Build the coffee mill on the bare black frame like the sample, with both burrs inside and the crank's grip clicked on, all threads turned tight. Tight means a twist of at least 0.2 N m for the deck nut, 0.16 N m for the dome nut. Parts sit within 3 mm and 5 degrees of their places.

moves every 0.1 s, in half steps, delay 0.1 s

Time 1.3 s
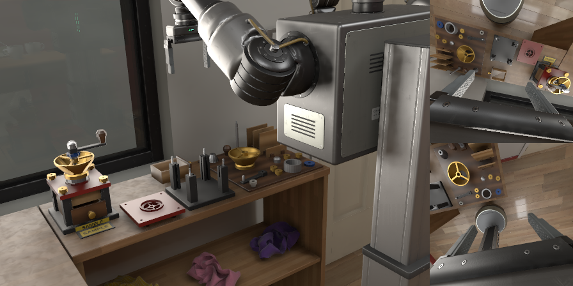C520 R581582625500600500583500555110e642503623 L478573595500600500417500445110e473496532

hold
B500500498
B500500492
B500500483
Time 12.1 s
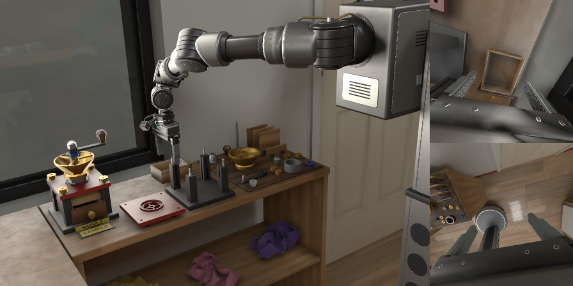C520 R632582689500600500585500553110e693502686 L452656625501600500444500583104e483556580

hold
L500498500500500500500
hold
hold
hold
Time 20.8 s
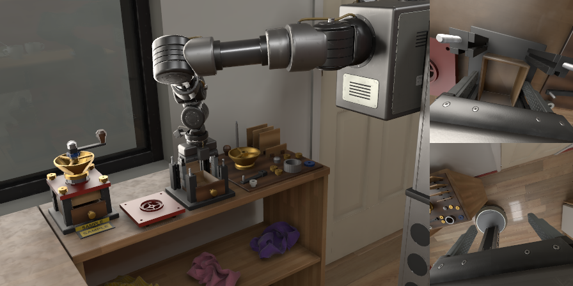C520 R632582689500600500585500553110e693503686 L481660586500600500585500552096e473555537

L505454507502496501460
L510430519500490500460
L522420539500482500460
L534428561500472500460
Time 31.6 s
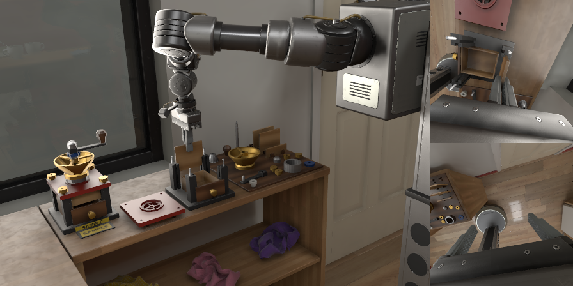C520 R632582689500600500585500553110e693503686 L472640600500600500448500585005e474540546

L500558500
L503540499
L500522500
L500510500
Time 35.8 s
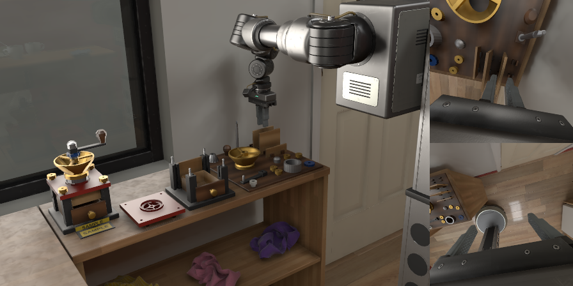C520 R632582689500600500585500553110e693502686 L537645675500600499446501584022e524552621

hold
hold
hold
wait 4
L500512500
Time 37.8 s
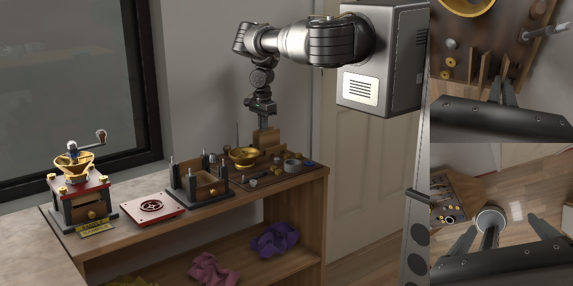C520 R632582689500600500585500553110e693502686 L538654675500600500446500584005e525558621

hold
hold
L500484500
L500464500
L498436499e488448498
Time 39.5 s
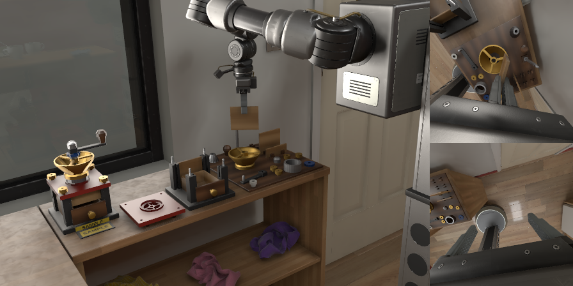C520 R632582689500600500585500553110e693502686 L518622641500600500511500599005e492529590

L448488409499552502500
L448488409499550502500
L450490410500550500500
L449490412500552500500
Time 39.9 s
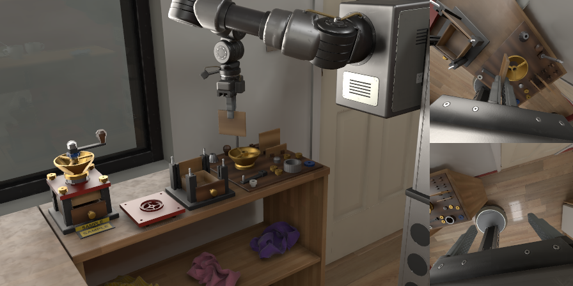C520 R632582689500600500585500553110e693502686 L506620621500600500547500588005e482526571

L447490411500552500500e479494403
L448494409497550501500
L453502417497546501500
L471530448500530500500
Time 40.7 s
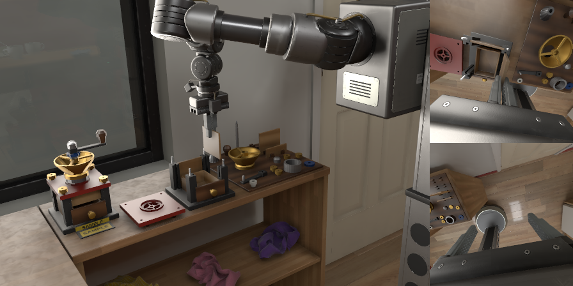C520 R632582689500600500585500553110e693502686 L491626595500600500585500552005e474531543

hold
hold
hold
hold
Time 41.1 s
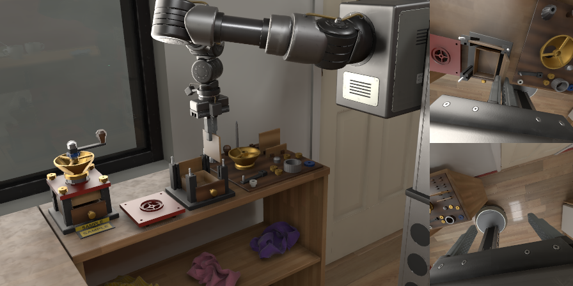C520 R632582689500600500585500553110e693502686 L491628595500600500585500553005e474532543

hold
hold
hold
hold
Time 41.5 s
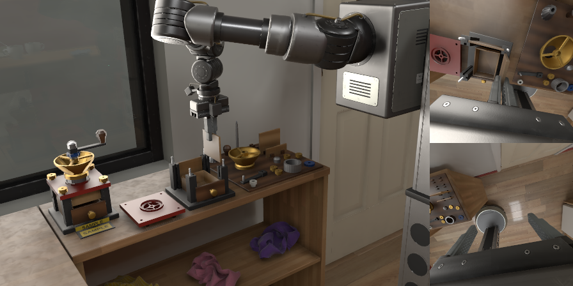C520 R632582689500600500585500553110e693502686 L491628595500600500585500553005e474532543

hold
hold
L499504502
L499510502
L500512500
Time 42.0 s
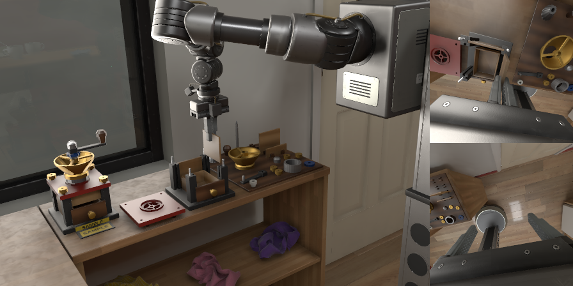C520 R632582689500600500585500553110e693502686 L491629595500600500585500553005e474532543

L500510500
L500508500e499514502
L500508500e498516499
L500506500e498512499
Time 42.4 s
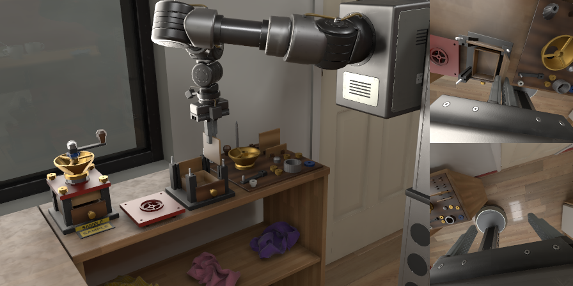C520 R632582689500600500585500553110e693502686 L491631595500600500585500553005e474534544

hold
hold
hold
hold
L500516500
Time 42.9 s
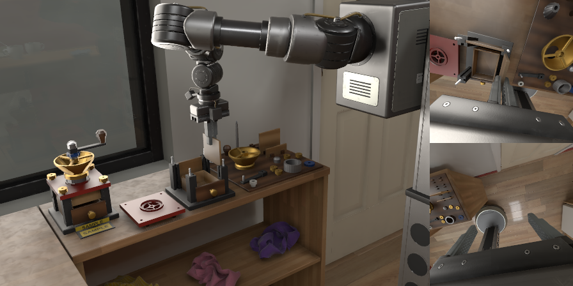C520 R632582689500600500585500553110e693502686 L491632595500600500585500553005e474536544

L500536500
L500556500
L499566502e497552510
L498564499
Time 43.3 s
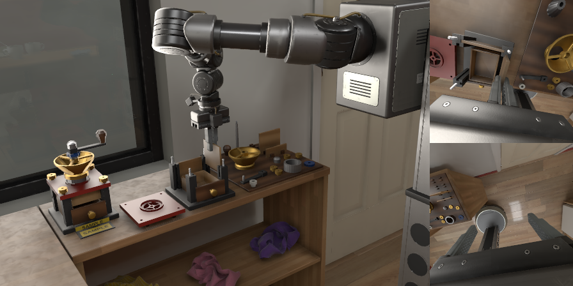C520 R632582689500600500585500553110e693502686 L491639595500600500585500553005e473540545

L498556499
L500540500
L498526499
L497512501
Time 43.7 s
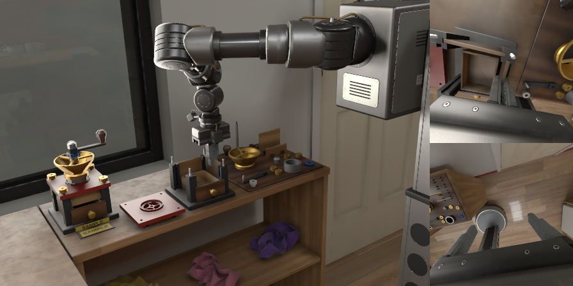C520 R632582689500600500585500553110e693503686 L491650595500600500585500552005e473549547

hold
hold
hold
hold
hold
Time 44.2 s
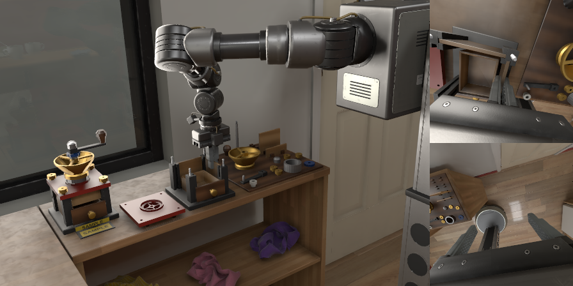C520 R633582689500600500585500553110e693503686 L491652595500600500585500552005e473549547

hold
hold
L498500499500500500513
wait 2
L500500500
hold
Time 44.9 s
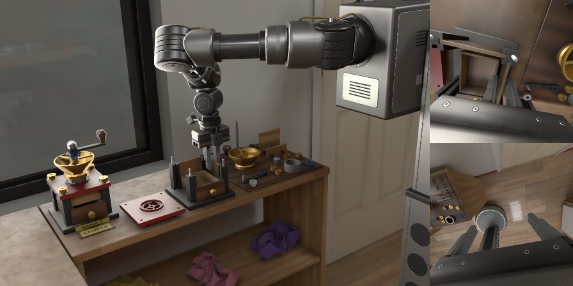C520 R632582689500600500585500553110e693503686 L491652595500600500585500552018e473549547

L502488501
L502472501500500500504
L504448505500504500500
L511432513500508500500
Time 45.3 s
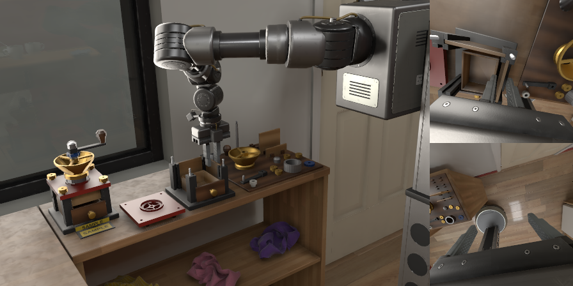C520 R632582689500600500585500553110e693503686 L491648595500600500585500552022e473548547

L529446540500524500500
L550478569500542500500
L561498586499552502500e524488610
L563502590499552502500e530490611
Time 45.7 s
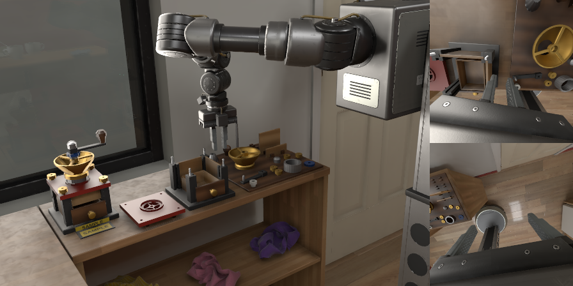C520 R632582689500600500585500553110e693503686 L499639605500600500595500532022e474542554

L563502587500552500500e535494605
L562502584501552498500
L561502582501552498500
L560502584500552500500
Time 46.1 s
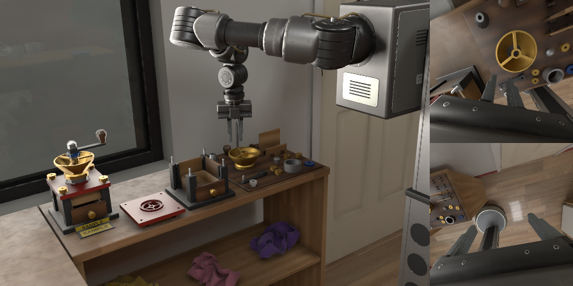C520 R632582689500600500585500553110e693502686 L512640624500600500600500494022e482541577

L563500587500554500500
L563502587502554501500
L563502587502552501500
L562502584500552500500e575494580
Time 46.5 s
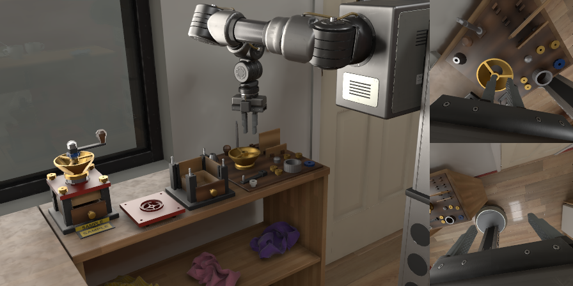C520 R632582690500600500585500553110e693502686 L525640643500600500590500456022e494541596

L562500584500552500500
L562500584503552499500
L555506576503546499500
L543514561500538500500
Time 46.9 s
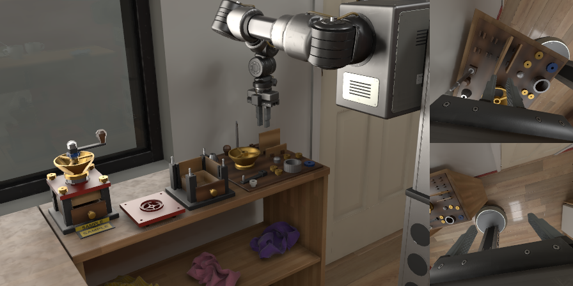C520 R632582689500600500585500553110e693502686 L538641661500600500567500426022e510541612

L526520536500522500500
L509522514502508501500
L499514502502502501500
hold
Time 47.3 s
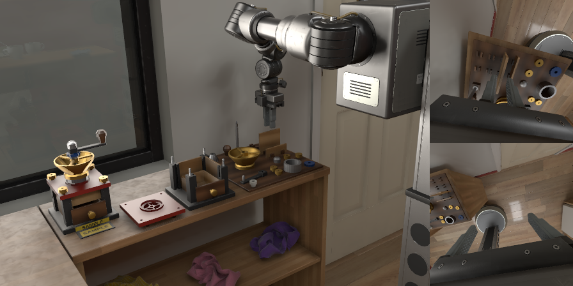C520 R633582690500600500585500553110e693502686 L543645667500600500556500417022e520544619

hold
hold
hold
hold
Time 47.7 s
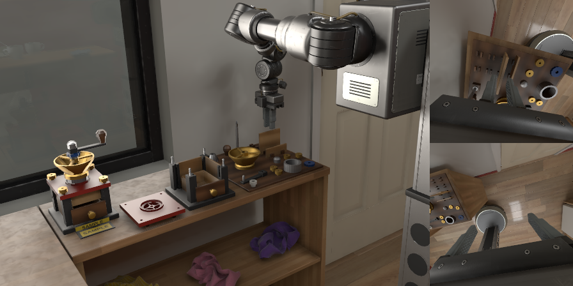C520 R632582689500600500585500553110e693502686 L543645667500600500555500417022e521544619

hold
hold
hold
hold
L501512498500502500500
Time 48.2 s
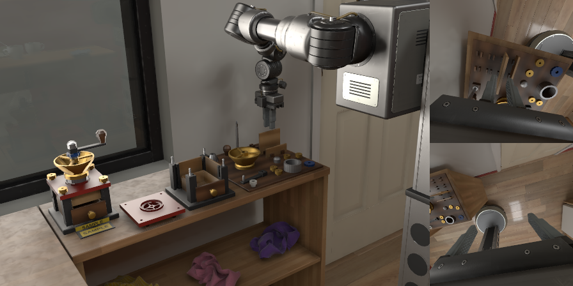C520 R632582689500600500585500553110e693502686 L543645667500600500555500417022e520544619

L499526497
L499534497500502500500
L498534499
L500528500
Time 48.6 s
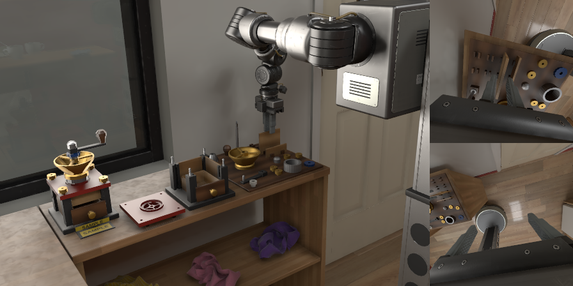C520 R632582689500600500585500553110e693502686 L543650667500600500554500416022e521547619

L500518500
L500508500
L500502500
hold
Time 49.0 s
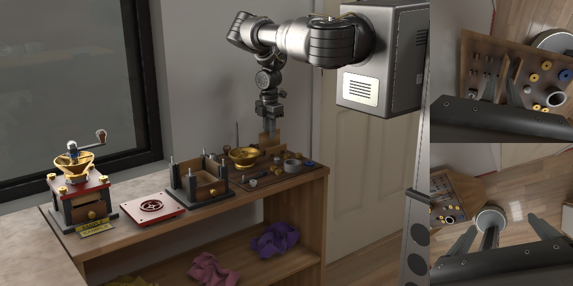C520 R632582689500600500585500553110e693502686 L543654667500600500554500416022e522551620

L500500500501500498478
hold
hold
hold
hold
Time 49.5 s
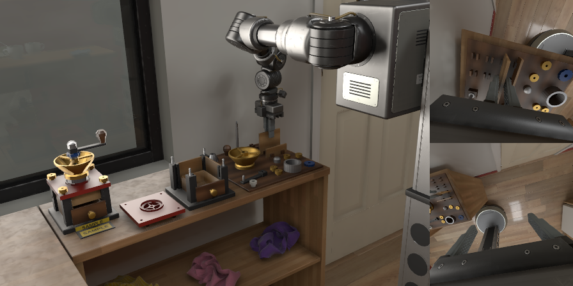C520 R632582689500600500585500553110e693502686 L543654667500600500554500416006e521551619

hold
hold
hold
L498482499
L497460496
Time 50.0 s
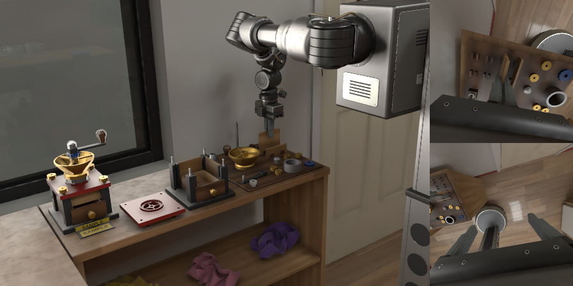C520 R632582689500600500585500553110e693502686 L543654667500600500554500416005e521551619

L490432485500494500500
L476416472499484502500
L458418451498474499500
L444432434498468499500
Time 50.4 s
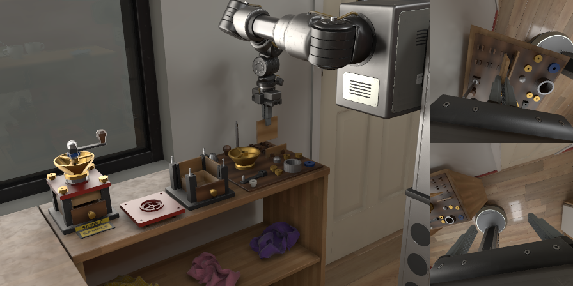C520 R633582690500600500585500553110e693502686 L539639663500600501561501420005e516541616

L435448425498464499500
L431458421498460499500e429466424
L429468420498458499500
L428472417499458502500
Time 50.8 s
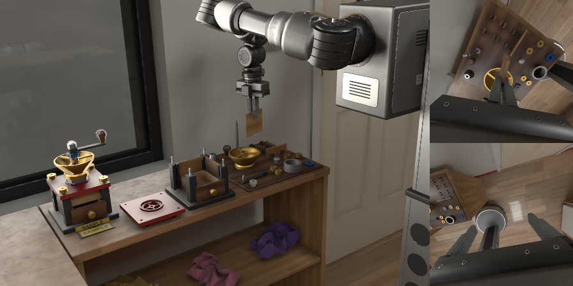C520 R632582689500600500585500553110e693502686 L525628647500600500580500440005e500532601

L428474417499458502500
L429476415498456499500
L427476416498456499500
L428476417500458500500
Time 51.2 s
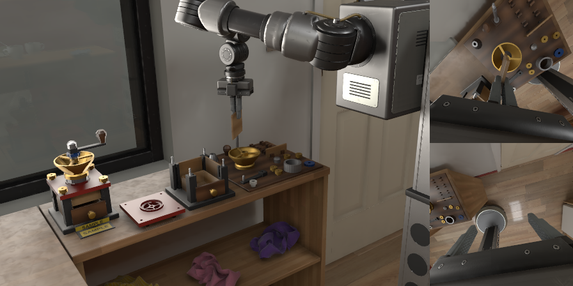C520 R632582689500600500585500553110e693503686 L510623629500600500595500469005e487529582

L428476417500458500500e464488400
L428474417498458499500
L430474418497458501500
L431478416499458502500
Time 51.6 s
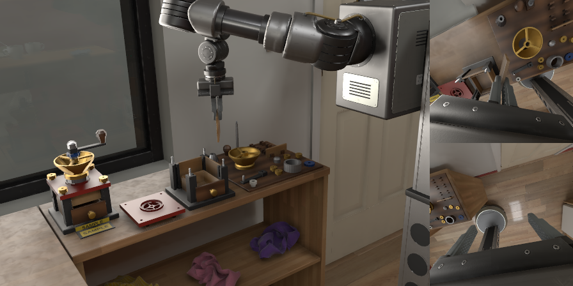C520 R632582689500600500585500553110e693502686 L495617612501600500600499499005e478528560

L428492417500458500500
L428506417500458500500
L428518417499456502500e495524416
L431526421499458502500e499524425
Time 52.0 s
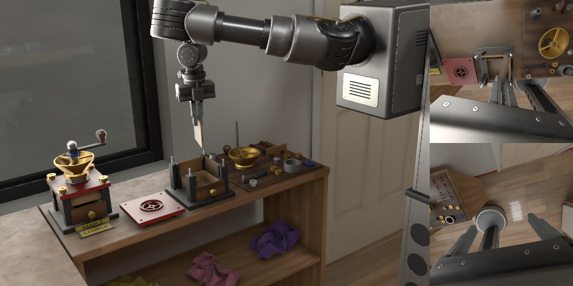C520 R632582689500600500585500553110e693503686 L479616594500600501595499531005e475531538

L444540434500466500500
L460548452500476500500
L475544474499486502500
L491532491
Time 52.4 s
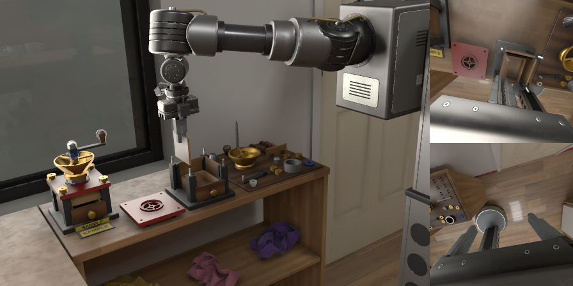C520 R632582689500600500585500553110e693503686 L468625581500600500586500552005e474537524

L500516500
hold
hold
hold
